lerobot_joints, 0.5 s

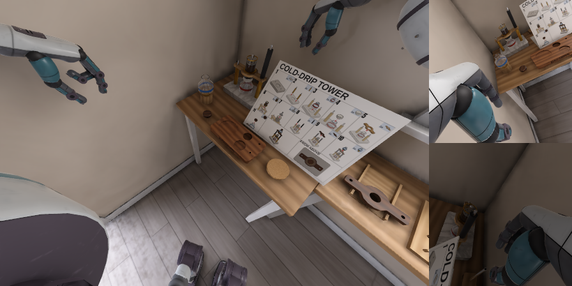R joints 110 32 -56 81 72 -78 4, 899 -99 314, 1 1 -100, 78 62 1, 38, tips 21 29 153, 30 86 155, 6 87 154. L joints -6 62 69 136 92 -88 3, 420 479 292, 0 0 -100, -94 35 0, 22, tips 21 -29 154, 22 -87 155, 9 -55 93. Torso joints 377. Base. Camera 220 25 554, 52 19 -83, 35 -94 0
{"right_j1.pos": 109.9, "right_j2.pos": 31.8, "right_j3.pos": -56.1, "right_j4.pos": 81.2, "right_j5.pos": 71.9, "right_j6.pos": -77.8, "right_j7.pos": 4.1, "right_grip.pos": 32, "right_thumb_x.pos": 21.5, "right_thumb_y.pos": 28.7, "right_thumb_z.pos": 153.2, "right_index_x.pos": 30.3, "right_index_y.pos": 86.4, "right_index_z.pos": 155.0, "right_middle_x.pos": 6.2, "right_middle_y.pos": 87.1, "right_middle_z.pos": 153.9, "left_j1.pos": -5.6, "left_j2.pos": 62.0, "left_j3.pos": 69.3, "left_j4.pos": 135.8, "left_j5.pos": 92.2, "left_j6.pos": -88.5, "left_j7.pos": 2.6, "left_grip.pos": 18, "left_thumb_x.pos": 21.3, "left_thumb_y.pos": -28.8, "left_thumb_z.pos": 153.6, "left_index_x.pos": 22.2, "left_index_y.pos": -87.0, "left_index_z.pos": 155.0, "left_middle_x.pos": 9.0, "left_middle_y.pos": -54.6, "left_middle_z.pos": 93.0, "t1.pos": 377.4, "forward.pos": 0.0, "left.pos": 0.0, "turn_left.pos": 0.0}

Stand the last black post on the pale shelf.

{"right_j1.pos": 104.6, "right_j2.pos": 45.5, "right_j3.pos": -52.9, "right_j4.pos": 92.3, "right_j5.pos": 77.1, "right_j6.pos": -77.6, "right_j7.pos": 1.7, "right_grip.pos": 32, "right_thumb_x.pos": 21.6, "right_thumb_y.pos": 29.4, "right_thumb_z.pos": 152.8, "right_index_x.pos": 30.3, "right_index_y.pos": 86.6, "right_index_z.pos": 155.0, "right_middle_x.pos": 6.2, "right_middle_y.pos": 87.0, "right_middle_z.pos": 154.0, "left_j1.pos": -5.6, "left_j2.pos": 62.1, "left_j3.pos": 69.4, "left_j4.pos": 135.8, "left_j5.pos": 92.2, "left_j6.pos": -88.6, "left_j7.pos": 2.6, "left_grip.pos": 18, "left_thumb_x.pos": 21.9, "left_thumb_y.pos": -29.0, "left_thumb_z.pos": 153.6, "left_index_x.pos": 22.9, "left_index_y.pos": -86.5, "left_index_z.pos": 155.0, "left_middle_x.pos": 9.0, "left_middle_y.pos": -54.7, "left_middle_z.pos": 93.2, "t1.pos": 377.1, "forward.pos": -0.1, "left.pos": -0.1, "turn_left.pos": 0.0}
